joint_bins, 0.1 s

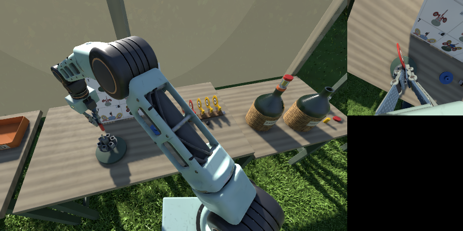R joints -45 52 9 68 -7 57 -4, 439 496 189, 3 6 -100, 85 -53 -1, 5. Torso joints 440. Base. Camera -4 134 771, 64 0 -77, -1 -100 0

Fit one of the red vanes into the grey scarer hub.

125 130 128 129 127 125 129 0 128 128 128 128
